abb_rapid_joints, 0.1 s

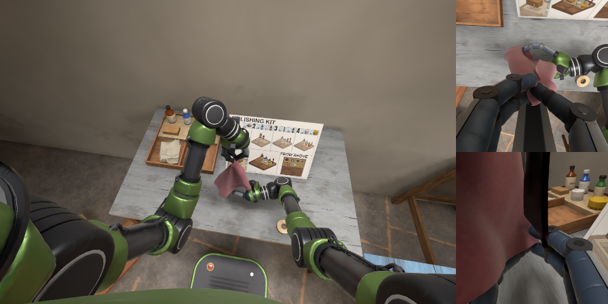R joints -7 14 41 76 -96 -30, 474 59 107, 33 93 -18, 94 -34 0, 0, tips 0 -2 145, 12 5 147, -12 4 147. L joints -15 12 121 43 -113 127, 466 45 350, 3 -1 -100, -4 -100 1, 0, tips 0 6 145, 12 -3 147, -12 -4 147. Torso joints 786. Base. Camera 102 11 977, 52 8 -85, 16 -99 0
T_ROB_R: MoveAbsJ [-7.3,14.1,41.2,75.9,-96.2,-30.3], vmax, fine, tool0;
T_ROB_R: g_MoveTo 0.0;
T_ROB_R: Set_thumb [0.0,-1.9,144.9];
T_ROB_R: Set_index [11.5,4.8,146.8];
T_ROB_R: Set_middle [-11.5,3.7,146.9];
T_ROB_L: MoveAbsJ [-15.1,12.0,120.6,42.9,-113.0,126.6], vmax, fine, tool0;
T_ROB_L: g_MoveTo 0.0;
T_ROB_L: Set_thumb [0.0,5.9,144.9];
T_ROB_L: Set_index [11.5,-3.0,146.6];
T_ROB_L: Set_middle [-11.5,-3.5,147.3];
Set_torso [786.1];
Set_base [0.0,0.0,0.0];

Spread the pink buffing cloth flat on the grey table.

T_ROB_R: MoveAbsJ [-6.8,12.5,44.2,74.9,-95.1,-33.1], vmax, fine, tool0;
T_ROB_R: Set_thumb [0.0,30.4,121.1];
T_ROB_R: Set_index [11.5,-21.8,131.1];
T_ROB_R: Set_middle [-11.5,-23.9,130.2];
T_ROB_L: MoveAbsJ [-13.0,11.6,121.3,44.6,-112.6,127.0], vmax, fine, tool0;
T_ROB_L: Set_thumb [0.0,-25.8,122.3];
T_ROB_L: Set_index [11.5,23.1,130.6];
T_ROB_L: Set_middle [-11.5,25.1,129.7];
Set_base [-0.1,-0.2,0.0];
